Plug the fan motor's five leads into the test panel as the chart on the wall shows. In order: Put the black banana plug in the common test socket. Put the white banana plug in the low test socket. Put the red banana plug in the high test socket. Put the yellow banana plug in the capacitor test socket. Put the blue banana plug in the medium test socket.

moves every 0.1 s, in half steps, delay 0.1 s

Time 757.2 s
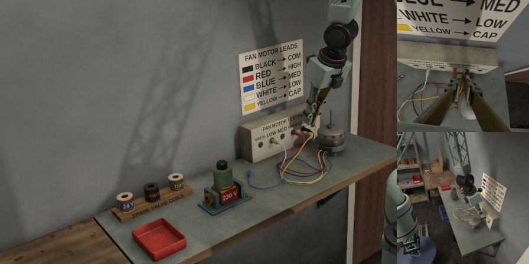C522 R586642622479592533586501552010e606452556

R549524544500494498500
R543528538
R530530529500498498500
R520528521
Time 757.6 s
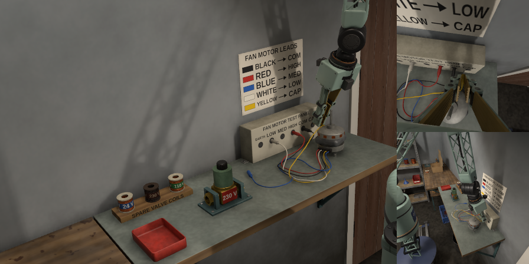C522 R596648630478592531583501555010e615458563

R509522512
R503512505
R502504502
hold
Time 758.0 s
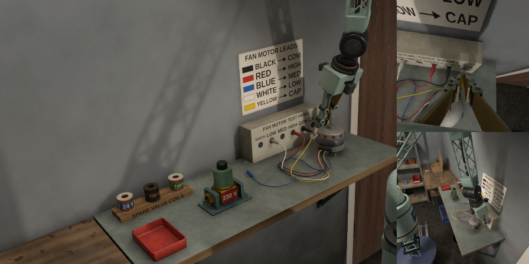C522 R598652632478592531583500556010e617463567

hold
R495500505
R490498510502502502500
R487498513
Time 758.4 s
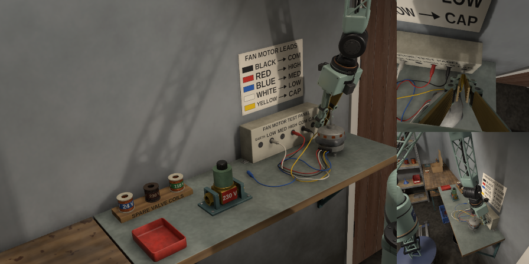C522 R598652633478592532583500556010e616463567

R488498516
R488500518500500500500
R490502516
R487502520
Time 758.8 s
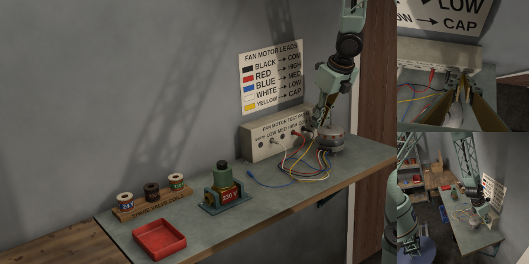C522 R596652635479593531584501555010e615463568

R484502523
hold
hold
R496500507
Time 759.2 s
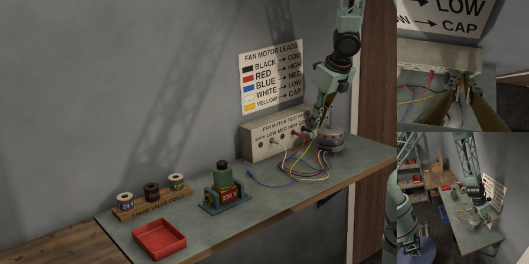C522 R595653636480593531584500555011e613464568

R500498500
R500498498
hold
hold
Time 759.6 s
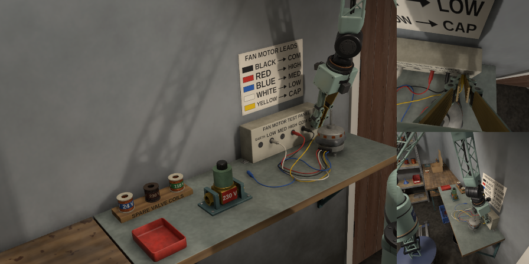C522 R595652636478592532584500555010e614464568

R498498498500500500511
hold
hold
hold
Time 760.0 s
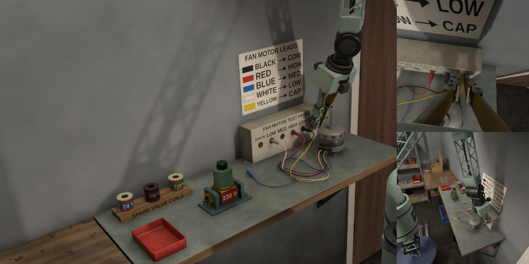C522 R595652636479592532584500555015e614464568

R500500500
hold
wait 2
R500498500
R500486500
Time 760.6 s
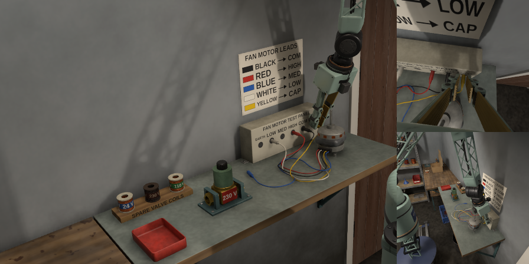C522 R595652636478592532584501555022e614463568

R500468498
R493446486
R479434475
R460442460
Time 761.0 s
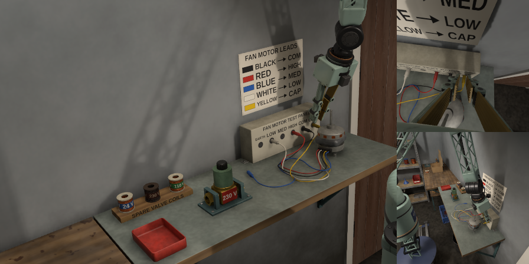C522 R594643634478592532584500555022e614458563

R447464447
R437482443500500500500
R434492440
R432498437500500502500
